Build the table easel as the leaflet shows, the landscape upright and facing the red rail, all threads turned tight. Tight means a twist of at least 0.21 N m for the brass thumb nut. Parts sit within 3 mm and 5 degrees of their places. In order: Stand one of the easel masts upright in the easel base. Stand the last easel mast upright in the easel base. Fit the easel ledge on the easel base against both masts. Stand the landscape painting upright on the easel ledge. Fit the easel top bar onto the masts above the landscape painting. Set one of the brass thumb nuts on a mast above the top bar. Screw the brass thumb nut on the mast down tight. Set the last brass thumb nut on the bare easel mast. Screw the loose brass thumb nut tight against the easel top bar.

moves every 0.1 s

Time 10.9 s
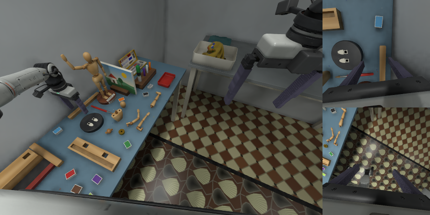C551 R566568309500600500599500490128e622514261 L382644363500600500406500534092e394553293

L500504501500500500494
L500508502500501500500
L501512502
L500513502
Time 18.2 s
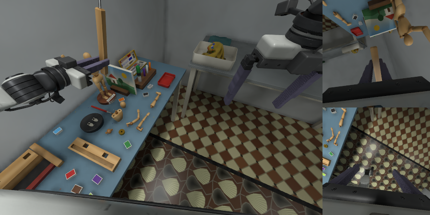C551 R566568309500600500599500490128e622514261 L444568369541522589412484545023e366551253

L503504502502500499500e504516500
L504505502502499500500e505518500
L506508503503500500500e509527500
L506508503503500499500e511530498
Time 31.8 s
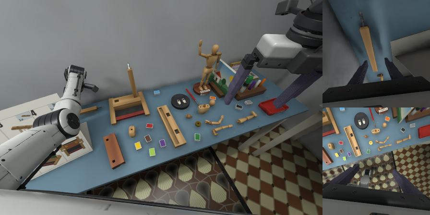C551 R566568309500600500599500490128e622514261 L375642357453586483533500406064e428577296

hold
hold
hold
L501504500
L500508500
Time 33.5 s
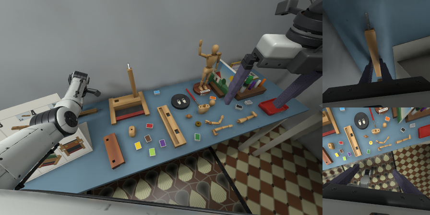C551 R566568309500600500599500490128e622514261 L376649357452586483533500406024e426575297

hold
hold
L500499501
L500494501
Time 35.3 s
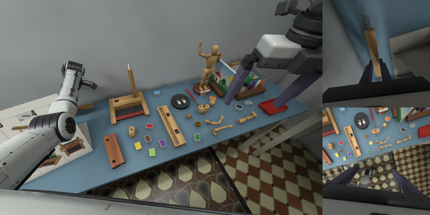C551 R566568309500600500599500490128e622514261 L376637357452586483533500406023e425578295

L500500500e485499497
Le486498498
Le486496498
Le486495498
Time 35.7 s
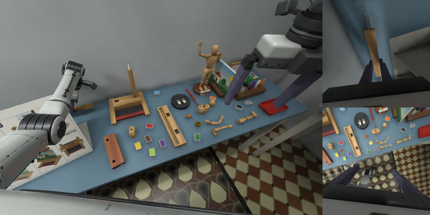C551 R566568309500600500599500490128e622514261 L376637357452586483533500406023e418577294

Le486495499
Le487495499
L502498501502499500500
L504495502504498500500
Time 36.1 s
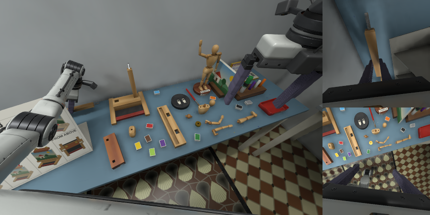C551 R566568309500600500599500490128e622514261 L376636357452587485534502406023e413575293

L507493503507496500500
L509490504510494501500
L511487504513492501500
L513485505515491501500
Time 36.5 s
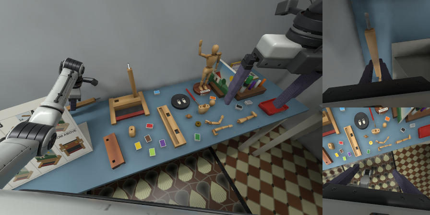C551 R566568309500600500599500490128e622514261 L381631359453588495543519412023e412580288

L514484506516490501500
L515484506516490500500
L515485506515491499500
L515485506515491499500
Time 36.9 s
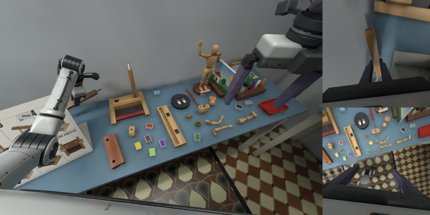C551 R566568309500600500599500490128e622514261 L387625361453588508554536424023e412586284

L515484506516491498500
L516484506516491498500
L516485506515490497500
L517487507515491496500
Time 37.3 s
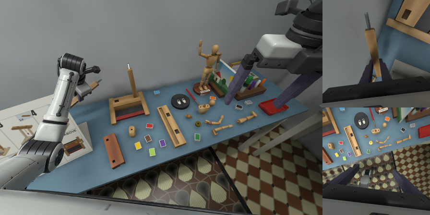C551 R566568309500600500599500490128e622514261 L395617364454586525567551446023e415590280

L517490507516491496500
L519493507516491496500
L521495508515492495500
L522496508515492494500
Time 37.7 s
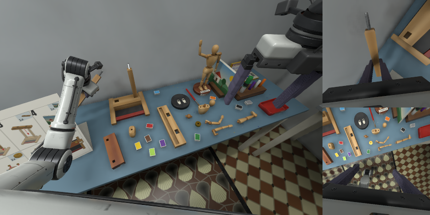C551 R566568309500600500599500490128e622514261 L403614368457581539577556469023e420595277

L522497508515492494500
L522497508516492493500
L522497508515493492500
L522496508515493492500
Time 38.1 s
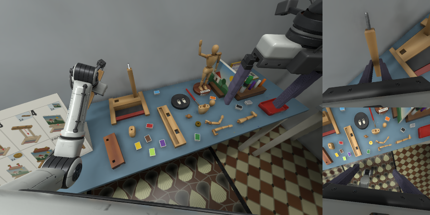C551 R566568309500600500599500490128e622514261 L412613371460576551585552489023e427600272

L522496507515493492500
L522497507515493491500
L522497508515494491500
L522496508514494490500
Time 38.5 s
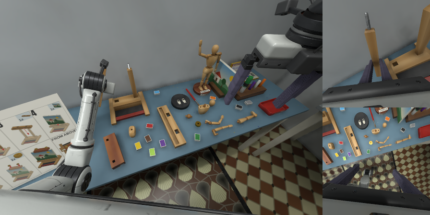C551 R566568309500600500599500490128e622514261 L423611374464567565592538512023e435604267

L521494506514494489500
L519493505514495489500
L516490504514496489500
L513489502513496489500
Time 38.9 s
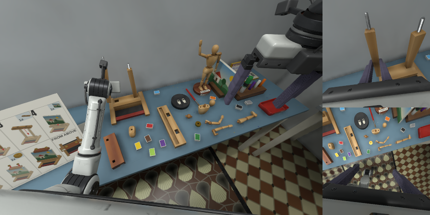C551 R566568309500600500599500490128e622514261 L431608376470558576595517525023e441606262

L510490500512496490500
L508495499510496491500
L505501500507498494500
L503506500505499496500
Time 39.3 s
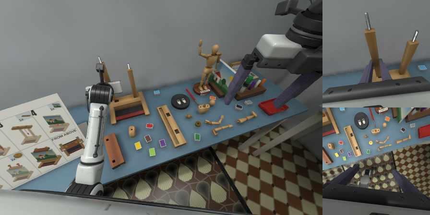C551 R566568309500600500599500490128e622514261 L434606376473552581595502530023e445608256

L501508500
L500507500
L500505500
hold
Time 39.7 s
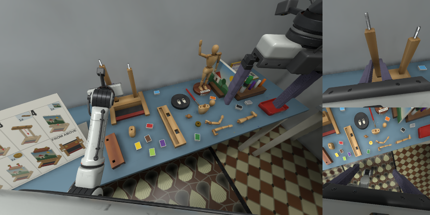C551 R566568309500600500599500490128e622514261 L434609376473550582595500531023e445609254

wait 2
L500501500
L501502501
L501505501
L501507501
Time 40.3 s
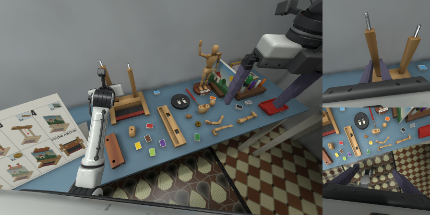C551 R566568309500600500599500490128e622514261 L435610377473550582595500531023e445609254

L500509500
L500509500
L500511499
L500511500
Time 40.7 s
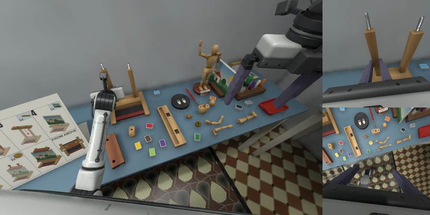C551 R566568309500600500599500490128e622514261 L435614377473550582595500531023e445609252

L500511500
L500511499
L500509499
L500506500
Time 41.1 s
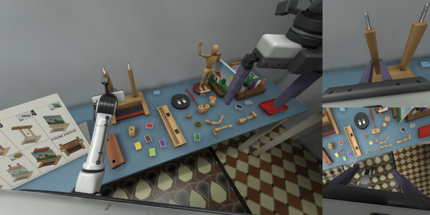C551 R566568309500600500599500490128e622514261 L435619377473550583595500531023e445610250

L500503500
hold
hold
L500502500500500500517
hold
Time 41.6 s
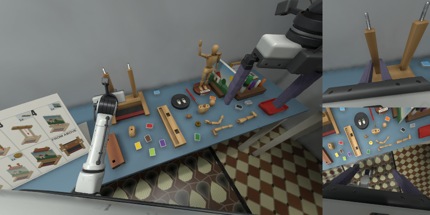C551 R566568309500600500599500490128e622514261 L435619377473550583595500531023e445610250

hold
hold
hold
hold
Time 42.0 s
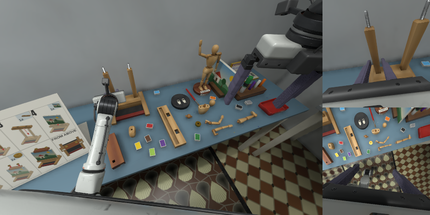C551 R566568309500600500599500490128e622514261 L435620377473550582595500531040e445610250

hold
hold
hold
R497505501501499500460 L501498496
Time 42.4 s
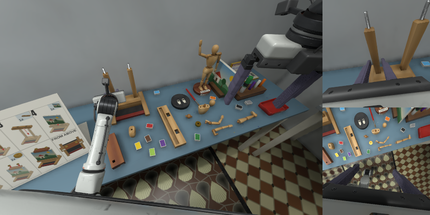C551 R565568309500600500599500490128e622514261 L435620377473550582595500531040e445610250

R492512503503498501460 L502495492
R485521506506496502460 L503491487499500500500e497502492
R480528508508494503500 L501487483e496502491
R475535511510493503460 L493482481498501499500e495501493
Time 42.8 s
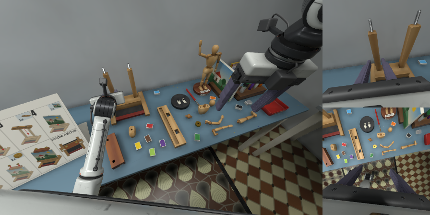C551 R558579312497599510600504497092e622517262 L435615370474551582595500531040e444611247

R472541513512492503471 L484478482496501499500e491500499
R471543513513492504500 L472474486495500499500e484499510
R471543513513492504500 L463472489494500498500
R471543513513492503500 L459470491493500499500
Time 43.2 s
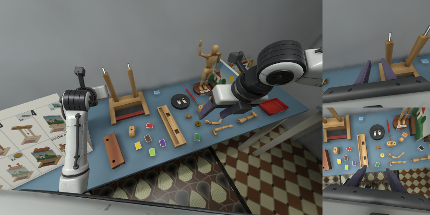C551 R545598318490596528599507511074e620525267 L421603364476558578595500530040e438610250

R471543513513493502500 L458469492493500499500
R472543513513493502500 L457469492493500498500
R472542513513492502500e485525516 L457468492494500498500
R470540514514492501500e481530517 L458468492494501499500
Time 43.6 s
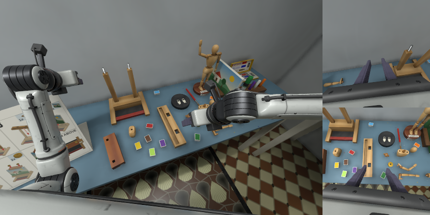C551 R532617324484588544597506524074e614536274 L402589361478566572596501529040e426604264

R469539514514493501500e478535516 L457469491493501499500
R470538513513494501500 L456473491493500499500
R473535512512494500500 L455478491493500499500
R480531509509496500500 L458485492494500498500
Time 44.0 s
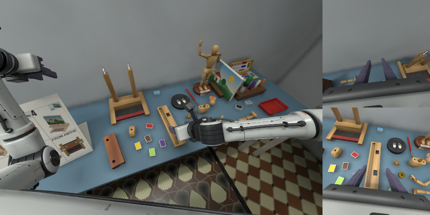C551 R519633329478579557594501534074e605551280 L383578357480573565596503527040e413593275

R487525507506498500500 L464491493495500499500
R494518504503499500500 L474496494496500500500
R499511502 L483499496
R500505500 L491500498499500500500
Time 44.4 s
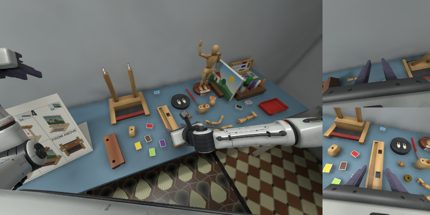C551 R517640330478577560594500535074e601559281 L372577355481577561596503527040e405588277

R500502500e499499501
Re498498502
hold
hold
hold
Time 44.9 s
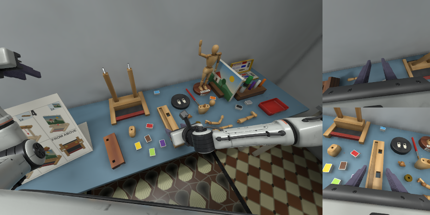C551 R517640330478577560594500535074e600559281 L372576355481577561596503527040e404587277

hold
R501499501
hold
hold
hold
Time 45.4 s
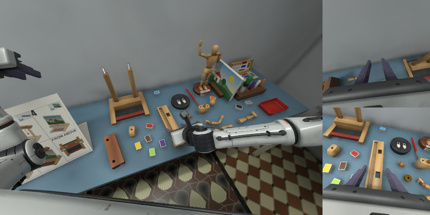C551 R517640331478577560594500535074e601558281 L372576355481577561596503527040e404587277

R500505500
R500511500
R500515499
R500516499
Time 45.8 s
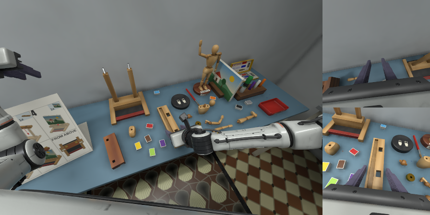C551 R517645330478577560594500535074e600561280 L372576355481577561596503527040e404587277

R501513500
R500510500
hold
hold
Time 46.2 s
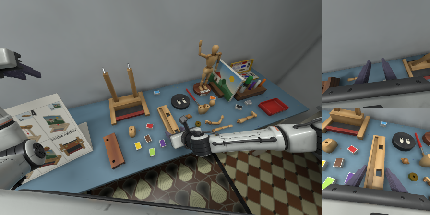C551 R517649331478577560594500535074e599564280 L372576355481577561596503527040e404587277

R500500499500500500460
R500500499500500500460
R500500500500500500460
R501500500500500500460
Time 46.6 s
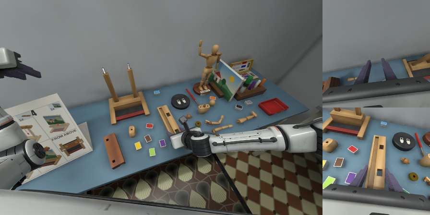C551 R517648330478577560594500535061e599564280 L372576355481577561596503527040e404587277

R501499501500500500490
R500494500500500500490e500494503
R500487500501500500490e502490503
R499479501501500500500
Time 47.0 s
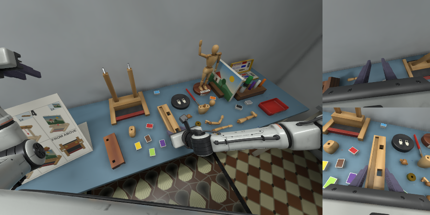C551 R517645330478577560594500535061e600562280 L372577355481577561596503527040e404588277

R500474501 L500500500
R500477500
R500483500
R500491500
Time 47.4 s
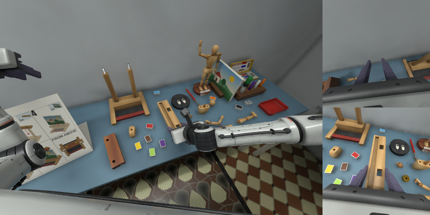C551 R517636330478577560594500535061e602557281 L372577355481577561596503527040e404588277

hold
hold
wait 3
R499499500
hold
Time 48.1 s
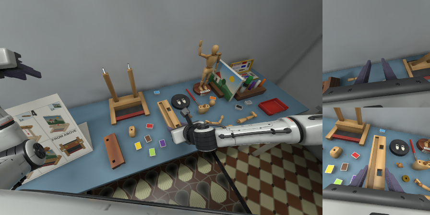C551 R517636330478577560594500535061e602557281 L372577355481577561596503527040e404587277

hold
hold
R501494501500498500500 L504498496499500499500
R503486501500496500500 L509495491498501497500e493497499
R506477502500494500500e512476499 L516490486498502496500e464489480
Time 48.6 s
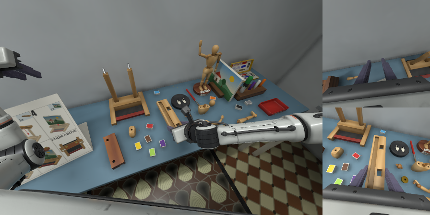C551 R518633331476577559593500538061e603554281 L374576353483578560597501526040e403587277

R508471502500492500500 L521488481497503495500e444479466
R510462502499489499500 L528486474494505493500e443468464
R512454503498487499500 L535483468493506491500e450461469
R514450504499486499500 L536484467493505491500e462463475
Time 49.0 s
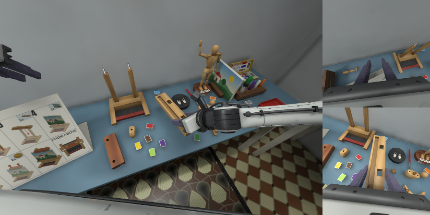C551 R522617332467579552585500553061e611536277 L386569342493584554598495521040e380574263

R515450502500485499500 L532486471494505491500e475469483
R519454501500485499500 L523488479495504493500e484476489
R524459500500486500500e521474469 L515492486497503495500e488481490
R532465499500486501500e525490464 L509496493498502497500e492488493
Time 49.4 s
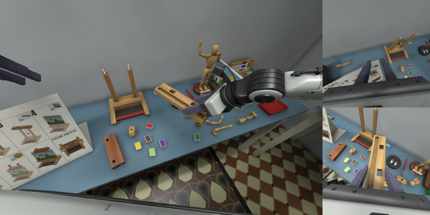C551 R531597332457580543570500571061e620519265 L396564332504587548598487516040e371563257

R539470496501485501500 L504498497
R541474496501485501500
R540477497501485501500
R534478500501486501500
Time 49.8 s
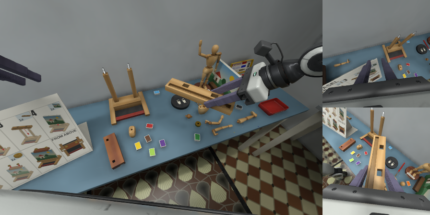C551 R548584330447578532551500586061e630522250 L397564331505588547598486516040e370562256

R526480503501487502500
R515484506501490501500
R506489507501494501500
R502494505500497500500
